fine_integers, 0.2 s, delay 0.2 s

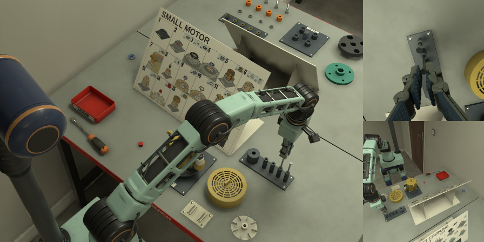R 661 -142 162, 0 0 -100, -100 -7 0, 9. Base. Camera -240 -492 1458, 46 42 -78, 69 -73 1
66065,-14231,16245,-22973,21412,-17,875,0,0,0

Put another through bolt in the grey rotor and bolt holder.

65972,-14167,13414,-22964,21404,-39,0,8,1,0
